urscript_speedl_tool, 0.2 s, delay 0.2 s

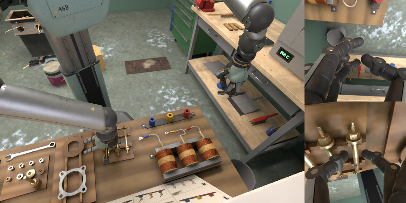R -191 720 331, -19 96 20, -97 -15 -22, 22, tips 0 -21 145, 23 98 134, 0 19 146, -23 98 134. L 331 506 487, 0 100 0, -30 0 96, 18, tips 0 19 129, 23 5 146, 0 -17 131, -23 5 146. Base. Camera 762, 2 77 64, 100 -3 0

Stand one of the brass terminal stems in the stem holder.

speedl(in_tool([0.000, -0.001, 0.003, 0.00, 0.00, 0.00]), a=5) # right
rq_move(210) # right
set_thumb([0.000, 0.000, 0.000]) # right
set_index([0.000, 0.000, 0.000]) # right
set_middle([0.000, 0.000, 0.000]) # right
set_ring([0.000, 0.000, 0.000]) # right
speedl(in_tool([0.000, 0.000, 0.000, 0.00, 0.00, 0.00]), a=5) # left
rq_move(220) # left
set_thumb([0.000, 0.000, 0.000]) # left
set_index([0.000, 0.010, -0.009]) # left
set_middle([0.000, 0.000, 0.000]) # left
set_ring([0.000, 0.009, -0.011]) # left
set_base([0.000, 0.000, 0.00])
